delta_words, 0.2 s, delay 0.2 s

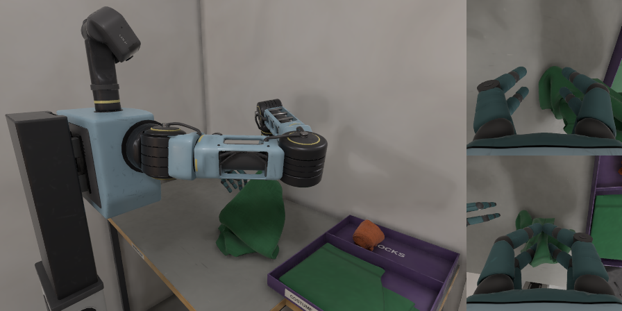R 126 303 876, 8 95 30, 65 18 -74, 0, tips 19 -10 128, 19 5 128, -19 8 129, -19 -10 129. L 8 448 1082, 38 91 -13, 66 -37 -65, 52, tips 18 34 131, 19 -34 131, -19 -34 131, -19 34 131. Base. Camera 574, -1 27 96, 100 3 0

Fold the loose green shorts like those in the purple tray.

R right 0 tipaway 0 open 1t500513494i500481489m500478487r500524487 L right 0 close 1t500501500i500500500m500500500r500500500 B500500500
